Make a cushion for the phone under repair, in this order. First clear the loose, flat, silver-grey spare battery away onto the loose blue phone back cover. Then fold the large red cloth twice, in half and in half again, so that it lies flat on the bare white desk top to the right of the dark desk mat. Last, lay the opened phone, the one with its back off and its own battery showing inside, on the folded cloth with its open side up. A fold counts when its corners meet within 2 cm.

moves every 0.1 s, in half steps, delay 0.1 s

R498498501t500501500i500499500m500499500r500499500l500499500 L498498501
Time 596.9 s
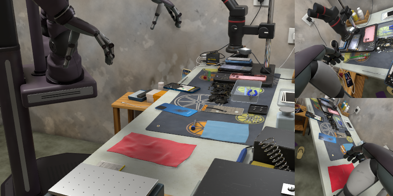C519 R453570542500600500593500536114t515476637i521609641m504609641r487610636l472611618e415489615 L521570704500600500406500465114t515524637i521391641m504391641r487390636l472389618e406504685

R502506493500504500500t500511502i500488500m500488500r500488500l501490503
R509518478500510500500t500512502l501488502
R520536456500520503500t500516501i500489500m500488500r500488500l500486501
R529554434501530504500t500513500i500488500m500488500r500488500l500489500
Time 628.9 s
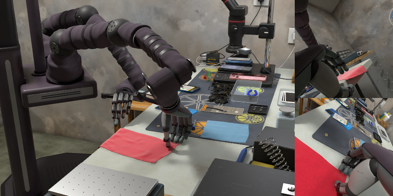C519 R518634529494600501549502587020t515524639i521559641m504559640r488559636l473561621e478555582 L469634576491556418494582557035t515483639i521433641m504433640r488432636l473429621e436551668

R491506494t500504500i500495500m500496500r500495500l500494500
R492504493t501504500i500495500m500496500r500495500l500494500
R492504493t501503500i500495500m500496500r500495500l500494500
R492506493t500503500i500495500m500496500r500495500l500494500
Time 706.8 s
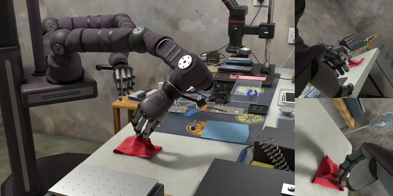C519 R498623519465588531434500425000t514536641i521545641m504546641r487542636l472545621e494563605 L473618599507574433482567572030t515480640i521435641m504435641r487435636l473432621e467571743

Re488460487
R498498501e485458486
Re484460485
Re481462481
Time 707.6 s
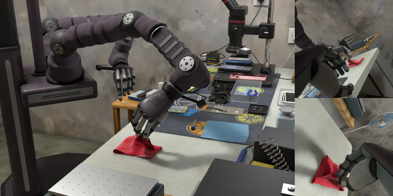C519 R498623519465588531434500425000t514536641i521545641m504546641r487542636l472545621e489550601 L473618599507574433482567572030t515480640i521435641m504435641r487435636l473432621e467571743

R495492504483496500500
R496490508473494500500
R493488508464492502500
R492486509461490501500
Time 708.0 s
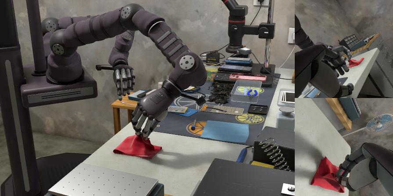C519 R498622519464591519436491424000t514536641i521545641m504546641r487542636l472545621e489542607 L473618599507574433482567572030t515480640i521435641m504435641r487435636l473432621e467571743

R490486507458490501500
R492490506458488501500
R494494505457488502500
R496498505458486501500
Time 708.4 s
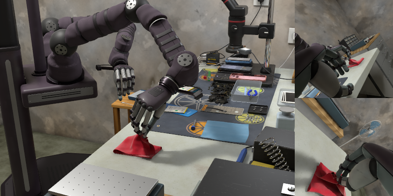C519 R497621519463593493441471424000t514536641i521545641m504546641r487542636l472545621e493540622 L473618599507574433482567572030t515480640i521435641m504435641r487435636l473432621e467571743

R496502505460484502500m500491496
R496506505461482501500e528550581
R498506504461482501500
R498504504467484499500
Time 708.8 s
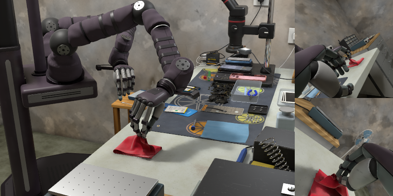C519 R497621518464588470448454428000t514538640i521544641m504546642r487542636l472545621e497545633 L473618599507574433482567572030t515480640i521435641m504435641r487435636l473432621e467571743

R500502503474488502500
R497500502486492501500
R498500501493496500500
hold
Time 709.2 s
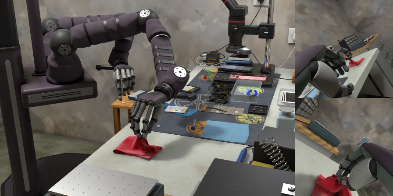C519 R497622517467581452454442433000t514538640i521544641m503546642r487542636l472545621e500555644 L473618599507574433482567572030t515480640i521435641m504435641r487435636l473432621e467571743

hold
hold
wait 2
R497500502
hold
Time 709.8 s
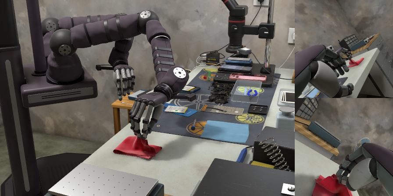C519 R497622517467581451455441433000t514538640i521544641m503546642r487542636l472545621e500556645 L473618599507574433482567572030t515480640i521435641m504435641r487435636l473432621e467571743

hold
hold
R497498500
hold
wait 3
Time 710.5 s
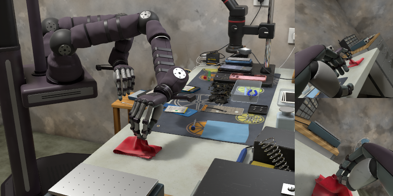C519 R497622517467581451455441433000t514538640i521544641m503546642r487542636l472545621e500556645 L473618599507574433482567572030t515480640i521435641m504435641r487435636l473432621e467571743

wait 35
R496496501
R490490497
R486486491
R483488483
R485496479
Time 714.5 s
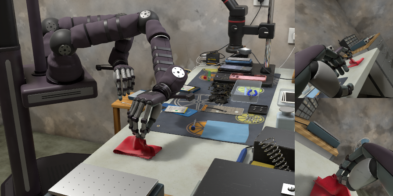C519 R495621516467581451455441433000t514538640i521544641m503546642r487542636l472545621e500555644 L473618599507574433482567572030t515480640i521435641m504435641r487435636l473432621e467571743

R489498485
R495498494
hold
hold
hold
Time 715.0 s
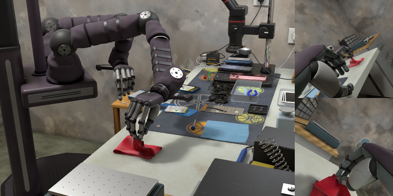C519 R494621514467581451455441433000t514538640i521544641m503546642r487542636l472545621e500556642 L473618599507574433482567572030t515480640i521435641m504435641r487435636l473432621e467571743

R507504502
R516510505
R523514508
R523514508
R523516511
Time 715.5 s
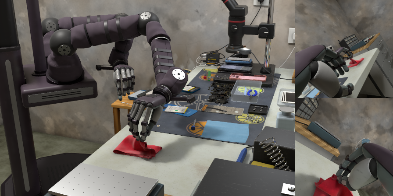C519 R497623514467581451455441433000t514538640i521544641m503546642r487542636l472545621e501557642 L473618599507574433482567572030t515480640i521435641m504435641r487435636l473432621e467571743

R520518510
R519518513
R516518515
R513516518e500500497
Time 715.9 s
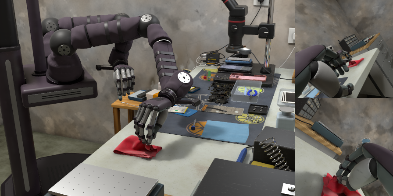C519 R501627516467581451455441433000t514539640i521545641m503546642r487542636l472545621e501560642 L473618599507574433482567572030t515480640i521435641m504435641r487435636l473432621e467571743

R510514517e499494496
R507512517e499492498
R506510518e499492498
R502506513
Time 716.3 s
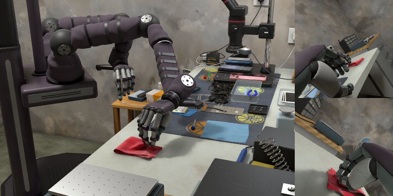C519 R503630519467581451455441433000t514539640i521545641m503546642r487542636l472545621e501558642 L473618599507574433482567572030t515480640i521435641m504435641r487435636l473432621e467571743

hold
hold
R498498501
hold
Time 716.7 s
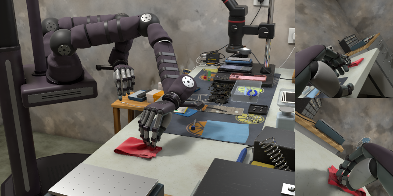C519 R504630520467581451455441433000t514539640i521545641m503546642r487542636l472545621e501558642 L473618599507574433482567572030t515480640i521435641m504435641r487435636l473432621e467571743

hold
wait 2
Rt504518493
hold
hold
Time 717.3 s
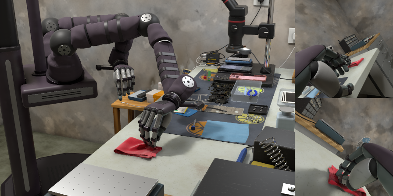C519 R504630520467581451455441433000t514541639i521546641m504543641r487542636l472545621e501558642 L473618599507574433482567572030t515480640i521435641m504435641r487435636l473432621e467571743

R490486500
R483472497
R476462495
R474462495
R472462493
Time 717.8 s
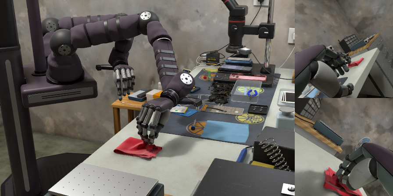C519 R502627520467581451455441433000t514541639i521546641m504543641r487542636l472545621e500556643 L473618599507574433482567572030t515480640i521435641m504435641r487435636l473432621e467571743

R470464490
R468468486
R467470485
R470476483t501497500i500500499m500502500r500504500l500504500
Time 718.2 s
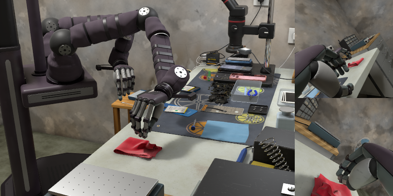C519 R497621518467581451455441433000t514541639i521546641m504543641r487542636l472545621e499552644 L473618599507574433482567572030t515480640i521435641m504435641r487435636l473432621e467571743

R473482480
R478490477i499499499m500502500
R482496476t502515495i498490496m501497498
R488498484t503519493i498489495m501496497
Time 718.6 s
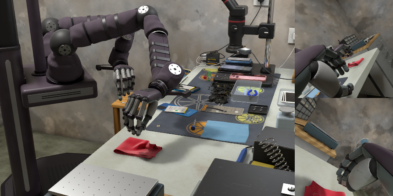C519 R492618514467581451455441433000t514538639i521547641m504545641r487546636l472549621e499551641 L473618599507574433482567572030t515480640i521435641m504435641r487435636l473432621e467571743

Rt503517494
Rt502512496i498491496m500497498
Rt502512496m500496498
Rt502511496
Ri499491496m500497498
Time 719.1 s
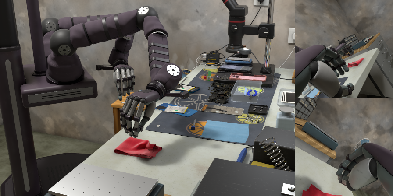C519 R491618512467581451455441433000t514541639i521547641m504545640r487546636l472549621e499551641 L473618599507574433482567572030t515480640i521435641m504435641r487435636l473432621e467571743

Rt502511496
Ri499492496
hold
hold
Rt503512496i498491496
Rm501496498
hold
Rm500496498
hold
Rt502511496
Rt502510496i499491496
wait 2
Rt503511496
hold
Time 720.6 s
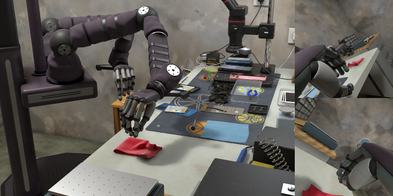C519 R491618512467581451455441433000t514541638i521547641m503545640r487546636l472549621e499551641 L473618599507574433482567572030t515480640i521435641m504435641r487435636l473432621e467571743

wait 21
R506500501508500497500t502510496i499492496m501497498r500501500
R514502502515500494500t502500499i499499498m500504500r500506501l500506500
R524506505526498491500t501486501i500509499m500515502r500513501l500512500
R530508507533496488500t501479501i501515500m500512500r500517500l500516500
R536510508538496484500t501482501i500515500m500513500
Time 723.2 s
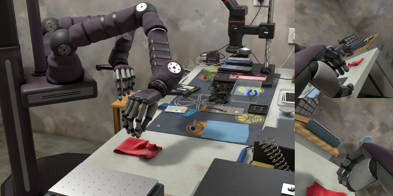C519 R493619513469585458453448428000t514538638i521550640m504551641r487553636l472555621e497546637 L473618599507574433482567572030t515480640i521435641m504435641r487435636l473432621e467571743

R538508507540496483500l500507500
R538510507538496484500i499503500
R535508507537496486500
R532506506532496486500
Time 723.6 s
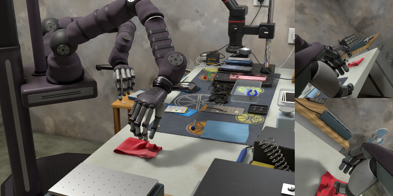C519 R502622515480596482451474417030t515520639i521565640m504564641r487565636l472568621e489531622 L473618599507574433482567572030t515480640i521435641m504435641r487435636l473432621e467571743

R524504505526498488500
hold
R504498502
hold
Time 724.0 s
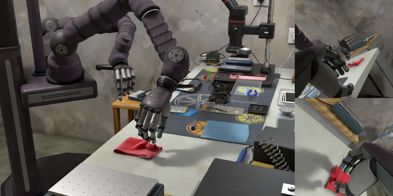C519 R506623517485599496451489413030t515520639i521565641m504564641r487565636l472568621e485529616 L473618599507574433482567572030t515480640i521435641m504435641r487435636l473432621e467571743

R498498501
hold
R498500501
R498512501
R496524501
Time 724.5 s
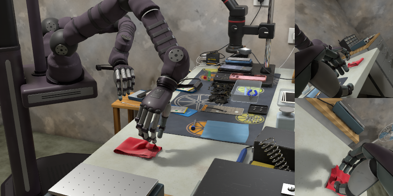C519 R506624517486599496451489413030t515520639i521565641m504564641r487565636l472568621e485529616 L473618599507574433482567572030t515480640i521435641m504435641r487435636l473432621e467571743

R496534501
R496534501
R498530501
R498522501
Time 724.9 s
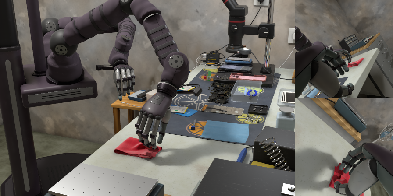C519 R506629517485599496451489413030t515520639i521565641m504564641r487565636l472568621e487532615 L473618599507574433482567572030t515480640i521435641m504435641r487435636l473432621e467571743

R498512501
hold
hold
hold
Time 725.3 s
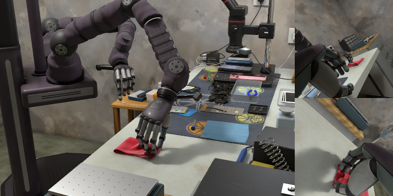C519 R506633517486599496451489413030t515520639i521565641m504564641r487565636l472568621e488534615 L473618599507574433482567572030t515480640i521435641m504435641r487435636l473432621e467571743

hold
R497498500
R497500500
R497502500
Rt500499501
hold
Rt500497501i500502500m500503500r501502500l500502500
R496502501t500496500
R494502499t500494500i500504500m500504500r500504500l500504500
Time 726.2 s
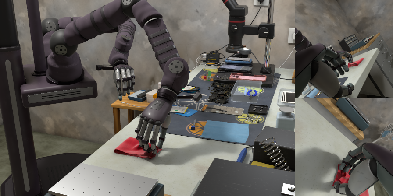C519 R506633516486599496451489413032t515519640i521566641m504566641r488566636l472569621e488534615 L473618599507574433482567572030t515480640i521435641m504435641r487435636l473432621e467571743

R493502498t501493500
R495500496t501491500i500504500m500504500r500504500l500504500
R495502496t500491500r500503500l500503500
R495502496
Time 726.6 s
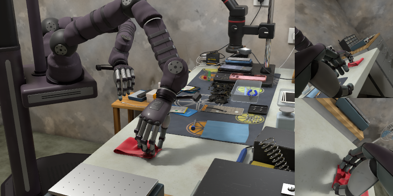C519 R506633516486599496451489413040t515515639i521569641m504570641r487570636l472573621e488534614 L473618599507574433482567572030t515480640i521435641m504435641r487435636l473432621e467571743

hold
Rt501500500i500498499m500499499r500494500l500494500
Rt501507500i500495499m501497499
Rt501513499i500493499m501496499
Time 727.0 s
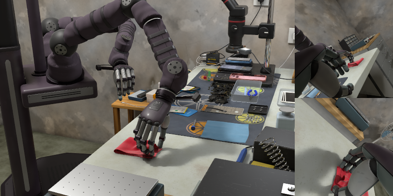C519 R505633515486599496451490413045t515511639i521570640m504571640r487569636l472571621e488534614 L473618599507574433482567572030t515480640i521435641m504435641r487435636l473432621e467571743

R497502502500500500500t501513499i500494499m500496499r500498500l500498500
R497500502t500495501i500505501m500503501r500506500l500506500
Rt500489501
Rt499487501
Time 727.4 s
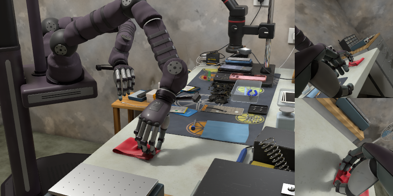C519 R505633515486599496451490413035t515519639i521568640m504569640r487569636l472572621e488534614 L473618599507574433482567572030t515480640i521435641m504435641r487435636l473432621e467571743

Rt500491501
hold
hold
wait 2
R501502504t501503500i500498500m500499500r500494500l500494500
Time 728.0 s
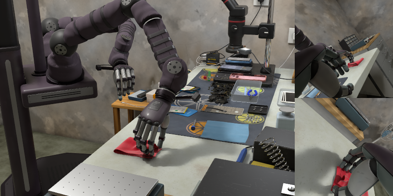C519 R505632515486599496451490413046t514510640i521571641m504571641r487572636l472575621e488534614 L473618599507574433482567572030t515480640i521435641m504435641r487435636l473432621e467571743

R500502507t501511499i500494499m500497499
R502502509t502519497i500491498m500494498r500495500l500495500
R502502509t502520496i499490497m500493498r500496500l500496500
R503500508t501515497i499491498m500493499r500495500l500495500
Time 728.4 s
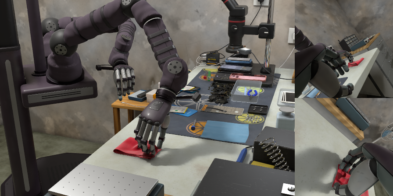C519 R506633516486599496451490413025t516525638i521563639m504567639r488566636l472568621e488534615 L473618599507574433482567572030t515480640i521435641m504435641r487435636l473432621e467571743

R502498506t499493502i500505502m500501501r500497500l500498500
Rt499497502i501502502m500501501r500497500l500497500
Rt500503500i500498500m500499500r500497500l500497500
Rt500493501i500500501m500498501r500502500l500502500
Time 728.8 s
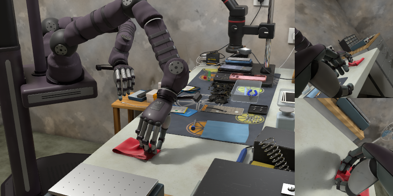C519 R506633517486599496451490413021t515528638i521562640m504565640r487561636l472564621e489534615 L473618599507574433482567572030t515480640i521435641m504435641r487435636l473432621e467571743

hold
Rt499491502
Rt500495501
R497498502t500497501
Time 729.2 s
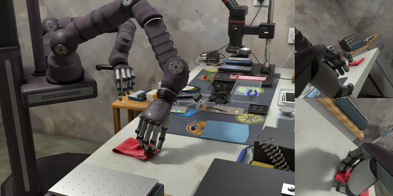C519 R506633517486599496451490413025t515522639i521563641m504563641r487564636l472567621e488534615 L473618599507574433482567572030t515480640i521435641m504435641r487435636l473432621e467571743

R494490502502502496500t500497501
R490482503505506489500t500497501
R481482501504512485500t500499500
R474488502504514485500t500501499
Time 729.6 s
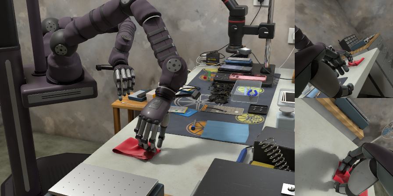C519 R505631517490599498449493414028t515519640i521563641m504563641r487564636l472567621e487532615 L473618599507574433482567572030t515480640i521435641m504435641r487435636l473432621e467571743

R480494503500510490500
hold
hold
Rt500504500i500495500m500495500r500495500l500494500
